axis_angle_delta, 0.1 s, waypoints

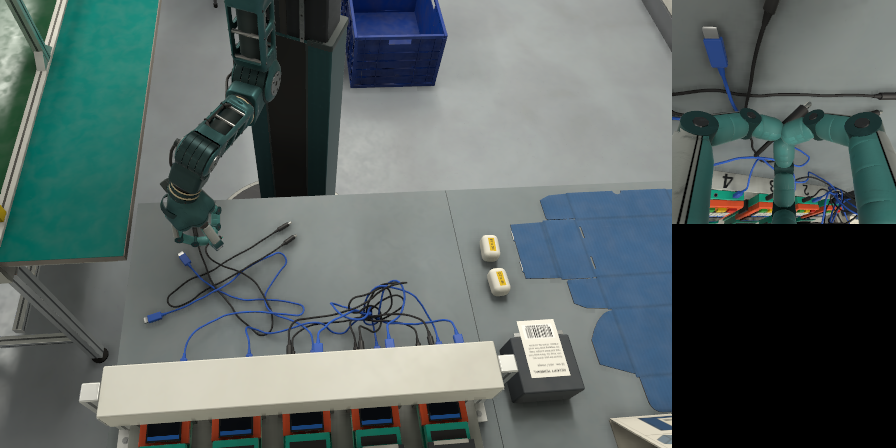R 379 21 72, 3 30 -95, -53 81 24, 2, tips 0 -10 137, 6 3 133, -10 5 137. Base. Camera 838 427 1086, -50 -15 -85, -35 94 4

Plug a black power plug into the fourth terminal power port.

position: 1.4 1.1 0.3; rotation: 0.56 -0.12 -0.82 17.7; gripper: 0.0; thumb: 0.0 0.6 -0.4; index: -0.3 -0.2 -0.2; middle: 0.8 -0.5 -0.6
base: 0.0 0.0 0.0
